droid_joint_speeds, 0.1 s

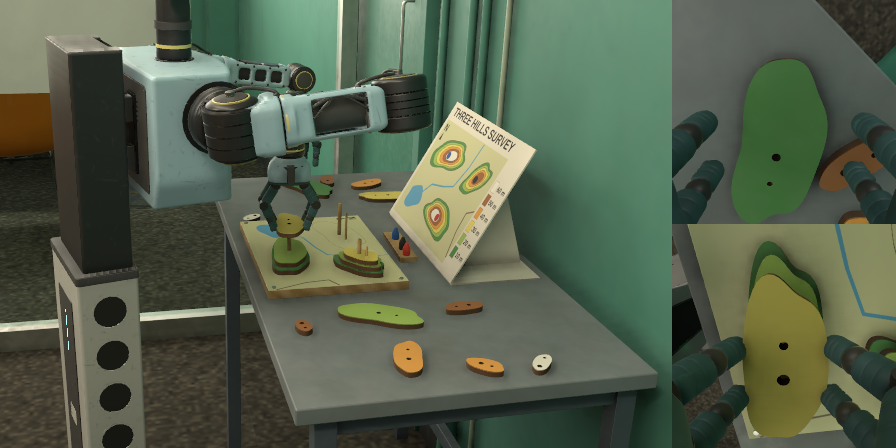R joints 98 18 -103 127 90 -78 130, 274 -6 917, 0 -2 -100, 93 -36 1, 45, tips 19 -30 130, 19 32 131, -19 32 131, -19 -31 131. L joints 78 63 -86 65 88 -82 -151, 522 480 876, 0 0 -100, 90 45 0, 83, tips 18 50 131, 19 -50 131, -19 -49 131, -19 49 131. Torso joints 686. Base. Camera -439 -1538 1521, 44 83 -34, 89 -46 3

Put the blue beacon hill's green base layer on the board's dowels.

[-0.07, -0.04, -0.10, -0.04, -0.12, 0.06, 0.01, 0.73, 0.000, 0.000, 0.000, 0.000, 0.000, 0.000, 0.000, 0.000, 0.000, 0.000, 0.000, 0.000, 0.00, 0.00, 0.00, 0.00, 0.00, 0.00, 0.00, 0.25, 0.000, 0.000, 0.000, 0.000, 0.000, 0.000, 0.000, 0.000, 0.000, 0.000, 0.000, 0.000, 0.000, 0.000, 0.000, 0.00]
